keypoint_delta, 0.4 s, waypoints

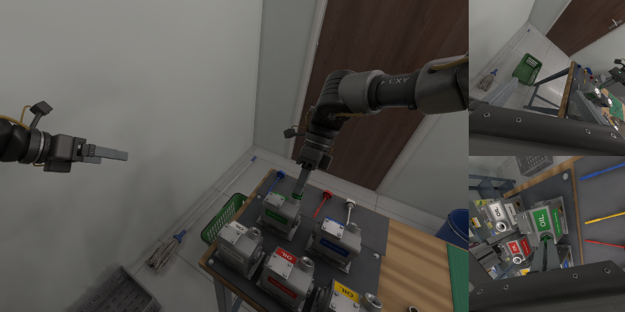R 175 430 371, -28 87 -41, 50 50 71, 4. L -309 332 387, 53 66 53, 85 -40 -35, 110. Base. Camera 1429, 0 64 77, 100 0 0

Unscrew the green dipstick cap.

R502498501519506498480494498 L500500499501499501501499501 B500500500
